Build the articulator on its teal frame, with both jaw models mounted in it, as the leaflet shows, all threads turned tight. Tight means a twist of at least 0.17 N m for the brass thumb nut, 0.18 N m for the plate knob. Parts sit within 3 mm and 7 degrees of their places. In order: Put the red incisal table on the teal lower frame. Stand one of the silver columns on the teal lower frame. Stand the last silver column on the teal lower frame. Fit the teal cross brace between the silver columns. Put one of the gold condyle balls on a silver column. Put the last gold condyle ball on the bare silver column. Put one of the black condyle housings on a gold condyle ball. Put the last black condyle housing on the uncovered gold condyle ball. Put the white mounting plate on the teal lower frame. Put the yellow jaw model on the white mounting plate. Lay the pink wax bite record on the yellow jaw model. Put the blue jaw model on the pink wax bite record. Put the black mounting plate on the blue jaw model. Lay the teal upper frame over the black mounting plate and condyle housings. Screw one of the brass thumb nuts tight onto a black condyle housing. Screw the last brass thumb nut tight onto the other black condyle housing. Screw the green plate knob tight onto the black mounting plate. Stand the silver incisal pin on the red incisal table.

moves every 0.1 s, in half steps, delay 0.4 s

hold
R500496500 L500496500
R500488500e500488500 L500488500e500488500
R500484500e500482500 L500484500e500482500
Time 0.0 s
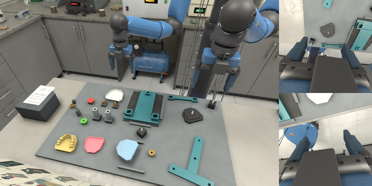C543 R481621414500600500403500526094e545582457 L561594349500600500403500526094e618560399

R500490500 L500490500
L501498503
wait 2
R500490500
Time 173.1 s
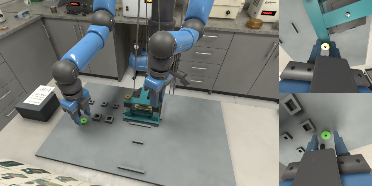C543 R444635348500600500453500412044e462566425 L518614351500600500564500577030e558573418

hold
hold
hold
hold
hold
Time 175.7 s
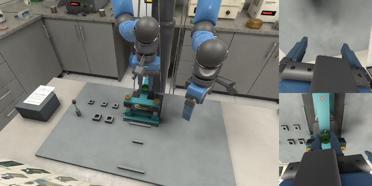C543 R508610369500600500600500497026e485574440 L551616344500600500564500577094e571576420

hold
R500502496
R501504489
R501502489
R499502493
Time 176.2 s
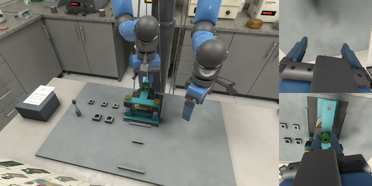C543 R508610371500600500600500508026e484576444 L551617344500600500564500577094e571576420

R499504497
R500506500
R501508503
R499508502
R500508500
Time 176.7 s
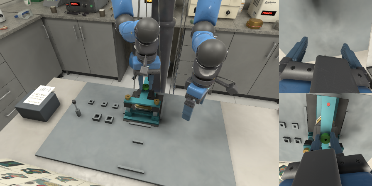C543 R508611369500600500600500508026e485575442 L551617344500600500564500577094e571576420

R500506500
hold
hold
R500506500500550500500
R499508502500600500500
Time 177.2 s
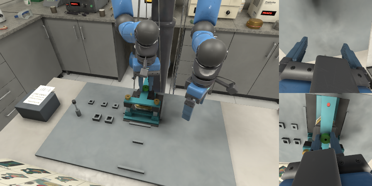C543 R508613369500600500600500508026e485575443 L551616344500600500564500577094e571576420

R499508502500616500500
R499508502500618500500
R499508502500618500500
R499508502500618500500
R499508502500618500500
R499508502500620500500
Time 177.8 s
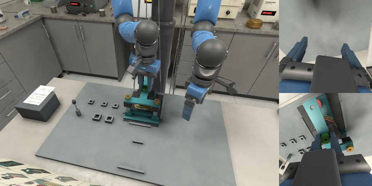C543 R508613369500600500587500451026e485575443 L551617344500600500564500577094e571576420

R499508502500620500500
R499508502500618500500
R499508502501618498500
R499508502501618498500
R499508502500618500500
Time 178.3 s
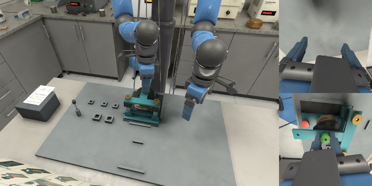C543 R508613369500600499494499400026e485576443 L551617344500600500564500577094e571576420

R499508502500620500500
R499508502501620498500
R499508502501618498500
R499508502501618498500
R499508502500618500500
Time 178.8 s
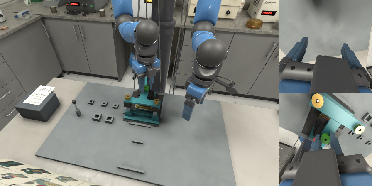C543 R508613369500600499408499461026e485576443 L551617344500600500564500577094e571576420

R499508502500618500500
R499508502501620498500
R499508502501620498500
R499508502500620500500
R499508502500618500500
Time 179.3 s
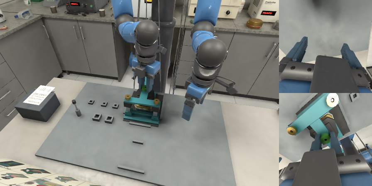C543 R508613369500600499425500566026e485576443 L551616344500600500564500577094e571576420

R499508502500618500500
R499508502500620500500
R499508502500612500510
R499508502500570500508
hold
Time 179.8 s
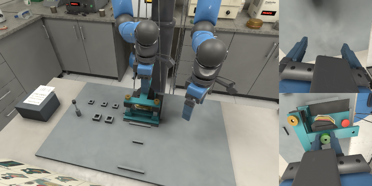C543 R508613369500600500527500596026e485576443 L551616344500600500564500577094e571576420

R499508502500504500500
R500502500500494500500
R500494500500452500500
R500488500500406500500
R500490500500386500500
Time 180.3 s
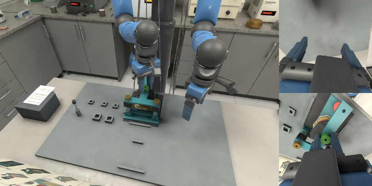C543 R508614370500600500586500551036e484576443 L551617344500600500564500577094e571576420

R500496500500382500500
R500500500500382500500
R500500500500382500500
R500500500500384500500
R499500502500384500500
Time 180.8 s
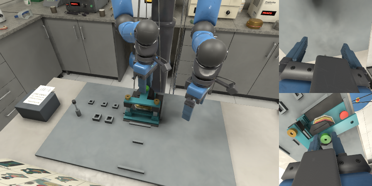C543 R508612370500600500543500590034e485576443 L551616344500600500564500577094e571576420

R499500502500382500500
R500500500500382500500
R500500500500382500500
R500500500499384502500
R500500500499384502500
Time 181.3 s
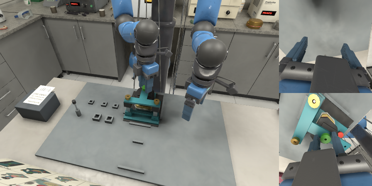C543 R508612369500600500437500578034e484576443 L551617344500600500564500577094e571576420

R502500501502382501500
R500498500502382501500
R500498500500384500500
R500500500500384500500
R499500502500382500500
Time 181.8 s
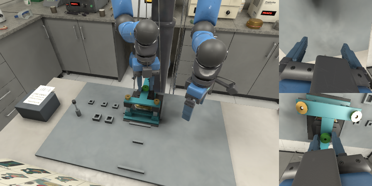C543 R508613369500600499403500478034e484576443 L551617344500600500564500577094e571576420

R500498500500382500500
R500500500500384500500
R500500500500384500500
R499500502500382500500
R500498500500382500500
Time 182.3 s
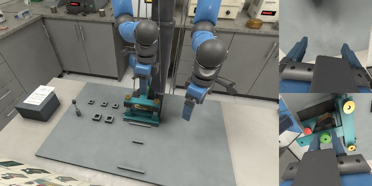C543 R508612369500600500478500402034e484576443 L551617344500600500564500577094e571576420

R500500500500382500500
R502500501500382500500
R502500501498390499484
R500498500498432499500
hold
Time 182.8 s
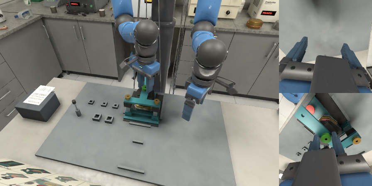C543 R508612369500600500578500438034e485575443 L551617344500600500564500577094e571576420

R499500502
R499500502500500500500
hold
R500500500500500500492
hold
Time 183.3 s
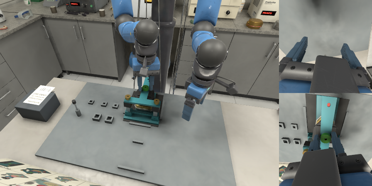C543 R508612369500600500600500508027e484576443 L551617344500600500564500577094e571576420

hold
R500504500500506500500
R499508502500520500500
R499508502500558500500
R499506502502596501500
R499506502502612501500
R499506502500618500500
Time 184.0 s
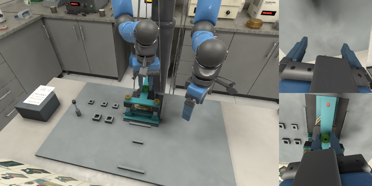C543 R508612369500600499600500504026e484576443 L551616344500600500564500577094e571576420

R499506502500618500500
R499506502501618498500
R499506502501616498500
R499508502500618500500
R499508502502618501500
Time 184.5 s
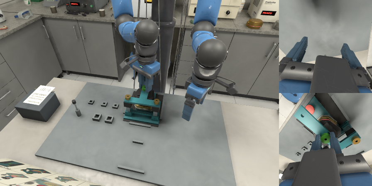C543 R508613369500600499563499422025e484576443 L551617344500600500564500577094e571576420

R499506502501618498500
R499506502501618498500
R499508502501618498500
R499508502500618500500
R499506502500618500500
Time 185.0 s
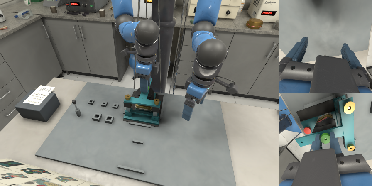C543 R508613369500600499459499409025e485576443 L551617344500600500564500577094e571576420

R499506502500618500500
R500506500500618500500
R500506500500618500500
R499506502498618499500
R499506502498618499500
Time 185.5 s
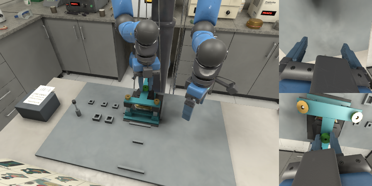C543 R508613370500600500400500497025e485576443 L551617344500600500564500577094e571576420

R500508500500618500500
R500508500500618500500
R500506500500618500500
R500506500500618500500
R500506500500618500500
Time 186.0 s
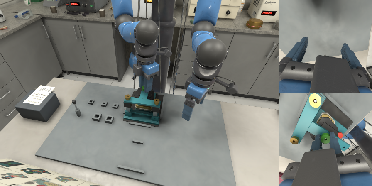C543 R508613370500600500453500588025e484576443 L551616344500600500564500577094e571576420

R500506500500618500500
R500506500500610500510
R500506500500568500509
R500506500500524500500
hold
